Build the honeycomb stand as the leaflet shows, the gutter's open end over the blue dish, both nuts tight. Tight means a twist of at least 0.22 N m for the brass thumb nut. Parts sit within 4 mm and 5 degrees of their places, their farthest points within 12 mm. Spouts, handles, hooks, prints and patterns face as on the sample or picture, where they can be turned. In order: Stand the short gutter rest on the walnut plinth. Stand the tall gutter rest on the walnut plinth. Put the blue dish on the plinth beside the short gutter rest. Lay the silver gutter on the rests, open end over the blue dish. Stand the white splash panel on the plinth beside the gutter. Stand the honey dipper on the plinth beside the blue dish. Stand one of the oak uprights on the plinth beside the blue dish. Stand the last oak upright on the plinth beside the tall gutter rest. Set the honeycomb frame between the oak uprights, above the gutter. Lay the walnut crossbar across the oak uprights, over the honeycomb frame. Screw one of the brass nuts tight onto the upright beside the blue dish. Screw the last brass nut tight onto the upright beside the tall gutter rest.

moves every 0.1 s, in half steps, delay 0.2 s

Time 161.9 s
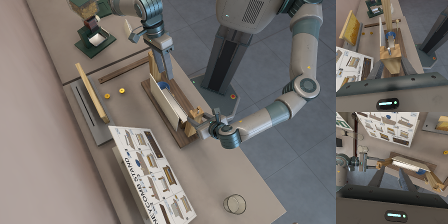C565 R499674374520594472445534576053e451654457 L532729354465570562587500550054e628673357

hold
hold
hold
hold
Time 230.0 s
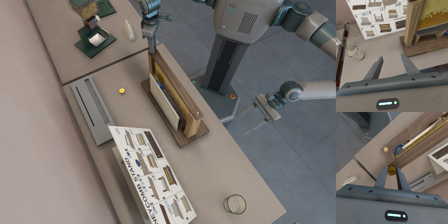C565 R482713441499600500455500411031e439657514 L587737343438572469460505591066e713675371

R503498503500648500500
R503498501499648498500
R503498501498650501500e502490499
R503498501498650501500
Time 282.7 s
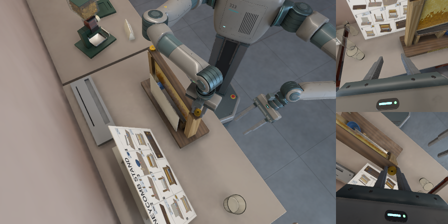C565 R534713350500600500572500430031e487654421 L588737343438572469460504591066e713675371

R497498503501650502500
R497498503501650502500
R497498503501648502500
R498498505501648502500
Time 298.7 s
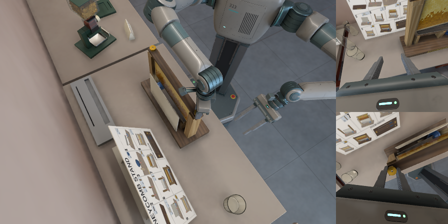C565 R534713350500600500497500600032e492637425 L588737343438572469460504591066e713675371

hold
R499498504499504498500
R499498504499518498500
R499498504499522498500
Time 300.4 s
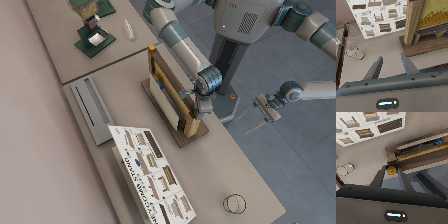C565 R534713350500600500491500600044e492638424 L588738343438572469460504591066e713675371

R499454503
R499462503
R499476503
hold
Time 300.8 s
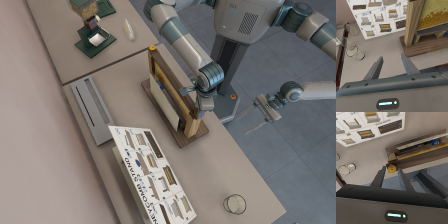C565 R534707350500600500491500600044e493634425 L588737343438572469460504591066e713675371

hold
hold
R491492512500500500525
R485486522
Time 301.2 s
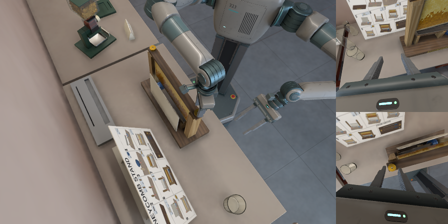C565 R534705350500600500491500600044e493634425 L588738343438572469460504591066e713675371

R468474541
R452464562
R435450580
R426444592
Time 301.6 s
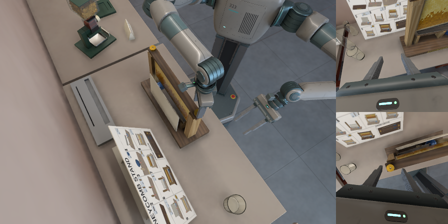C565 R532703353500600500491500600069e489631430 L588738343437572469460504592066e713675371

R427442594500500500500e432466583
R433448585
R449458567
R464472547
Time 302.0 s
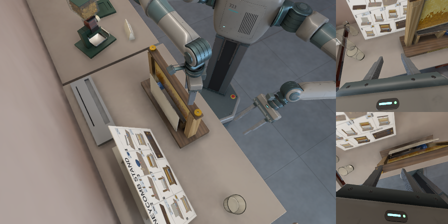C565 R520694367500600499491501600069e477626444 L588737343437572469460504592066e713675371

R480484528
R490492514
hold
hold
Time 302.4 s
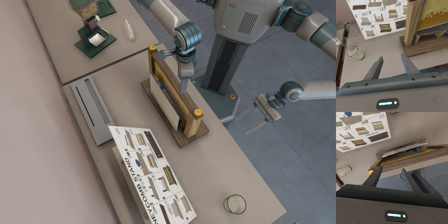C565 R515690374500600500491500600069e473624449 L588737343438572469460504591066e713675371

hold
hold
hold
hold
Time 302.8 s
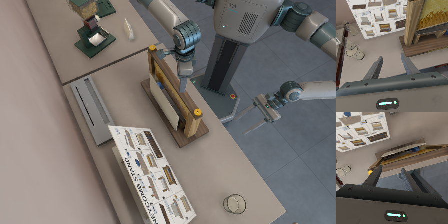C565 R515690374500600500491500600069e473624449 L588737343438572469460504591066e713675371

hold
hold
hold
hold
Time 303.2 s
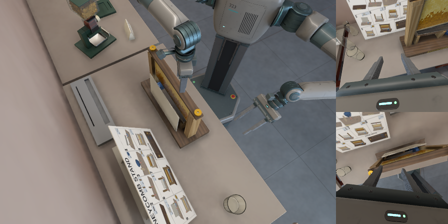C565 R515690374500600500491500600069e473624449 L588737343438572469460504591066e713675371

done
